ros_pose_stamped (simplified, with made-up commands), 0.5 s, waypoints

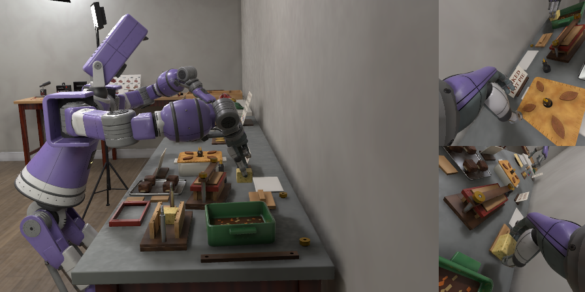R 605 -307 140, 34 -1 -94, 0 100 -1, 44, tips 15 15 125, 24 74 125, 6 74 125, -10 42 56. L 470 286 217, -1 -1 -100, -85 52 0, 54, tips 15 -12 125, 24 -81 125, 7 -81 125, -10 -40 66. Base. Camera 547 -1626 490, -1 98 -20, 100 1 -3
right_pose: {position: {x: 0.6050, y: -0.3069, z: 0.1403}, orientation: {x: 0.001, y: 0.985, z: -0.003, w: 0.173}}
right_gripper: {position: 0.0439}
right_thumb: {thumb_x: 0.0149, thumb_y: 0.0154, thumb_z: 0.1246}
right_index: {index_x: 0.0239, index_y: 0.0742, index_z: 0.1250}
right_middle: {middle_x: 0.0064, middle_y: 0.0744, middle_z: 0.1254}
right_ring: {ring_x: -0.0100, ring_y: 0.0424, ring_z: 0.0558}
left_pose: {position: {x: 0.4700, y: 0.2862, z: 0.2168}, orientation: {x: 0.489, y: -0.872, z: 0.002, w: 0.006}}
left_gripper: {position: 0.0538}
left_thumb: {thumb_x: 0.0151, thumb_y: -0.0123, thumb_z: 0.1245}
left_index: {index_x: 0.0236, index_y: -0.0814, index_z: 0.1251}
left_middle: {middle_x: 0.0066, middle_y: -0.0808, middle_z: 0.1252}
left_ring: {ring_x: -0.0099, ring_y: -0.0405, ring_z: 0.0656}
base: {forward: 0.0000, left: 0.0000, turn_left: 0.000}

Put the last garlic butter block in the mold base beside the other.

right_pose: {position: {x: 0.6030, y: -0.3076, z: 0.1415}, orientation: {x: 0.001, y: 0.985, z: -0.005, w: 0.172}}
right_gripper: {position: 0.0296}
right_thumb: {thumb_x: 0.0153, thumb_y: 0.0266, thumb_z: 0.1234}
right_index: {index_x: 0.0235, index_y: 0.0690, index_z: 0.1246}
right_middle: {middle_x: 0.0062, middle_y: 0.0691, middle_z: 0.1243}
right_ring: {ring_x: -0.0099, ring_y: 0.0420, ring_z: 0.0564}
left_pose: {position: {x: 0.4679, y: 0.2854, z: 0.2180}, orientation: {x: 0.487, y: -0.873, z: 0.002, w: 0.005}}
left_gripper: {position: 0.0544}
left_thumb: {thumb_x: 0.0149, thumb_y: -0.0117, thumb_z: 0.1247}
left_middle: {middle_x: 0.0065, middle_y: -0.0806, middle_z: 0.1252}
left_ring: {ring_x: -0.0099, ring_y: -0.0404, ring_z: 0.0657}
base: {forward: -0.0935, left: -0.0750, turn_left: 0.001}
